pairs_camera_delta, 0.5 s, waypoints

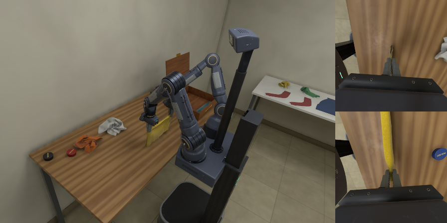R 22 25 1528, -11 83 55, -81 -39 44, 8. L -125 125 1349, -11 83 55, -81 -40 44, 2. Base. Camera 1006, 11 -83 -55

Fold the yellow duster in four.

R: position x=+0 y=-1 z=-1 rotation rx=+0.0 ry=+0.1 rz=-0.1 grip=-3 | L: position x=+0 y=-1 z=-1 rotation rx=-0.2 ry=+0.2 rz=-0.3 grip=-2 | base forward=+0 left=+0 turn_left=+0.0
